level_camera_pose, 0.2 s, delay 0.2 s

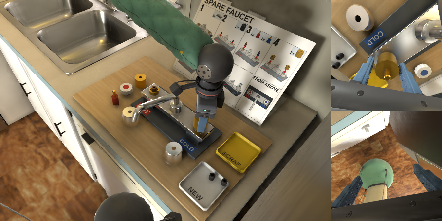R -50 594 112, 0 100 0, 53 0 -85, 110. L 122 557 450, 0 100 0, 12 0 99, 52. Base. Camera 1575, 2 75 66, 100 -3 0
R488649278500600500553500415110 L531639362500600500512500599052 B500500500

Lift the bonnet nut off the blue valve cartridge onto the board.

L530639362500600500584500554052
